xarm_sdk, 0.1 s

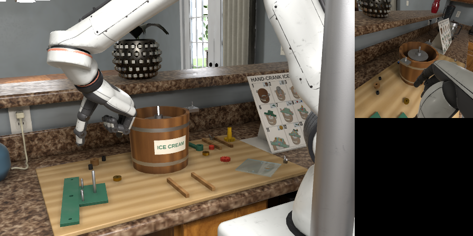R 556 312 170, 39 15 -91, 28 -96 -4, 66, tips 21 7 177, 21 126 179, 9 62 106, -14 57 94, -31 55 85. Base. Camera -346 516 430, 88 -42 -24, -44 -90 -3
arm.set_servo_cartesian([555.8, 312.0, 169.7, -177.3, -24.5, 14.9])
arm.set_gripper_position(409)
arm.move_thumb(21.0, 6.9, 177.0)
arm.move_index(21.3, 125.5, 178.6)
arm.move_middle(8.9, 62.0, 105.9)
arm.move_ring(-14.1, 57.3, 93.6)
arm.move_little(-30.5, 55.0, 84.8)
base.move(0.0, 0.0, 0.0)

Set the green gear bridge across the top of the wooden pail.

arm.set_servo_cartesian([545.4, 334.1, 142.2, -178.1, -27.3, 6.8])
arm.set_gripper_position(408)
arm.move_thumb(21.0, 7.0, 177.0)
arm.move_index(21.3, 125.7, 178.6)
arm.move_middle(8.9, 62.0, 106.0)
arm.move_ring(-14.2, 57.4, 93.6)
arm.move_little(-30.3, 55.0, 85.0)
base.move(-0.1, 0.0, 0.0)
